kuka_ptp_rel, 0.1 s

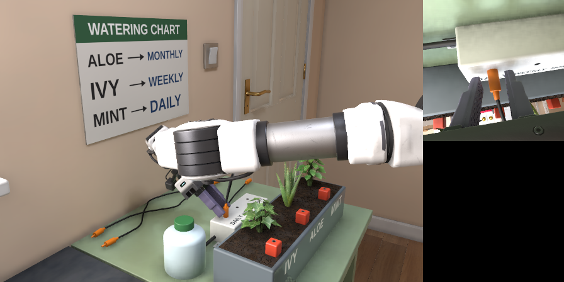R joints -25 81 101 68 56 105 -55, 690 -128 77, -72 -12 -69, 17 -99 0, 28. Torso joints 676. Base. Camera 275 575 492, 51 -81 -29, -85 -53 0

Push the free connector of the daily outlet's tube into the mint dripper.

PTP_REL {A1 0.23, A2 0.24, A3 -0.17, A4 -0.50, A5 -0.17, A6 0.36, A7 0.14}
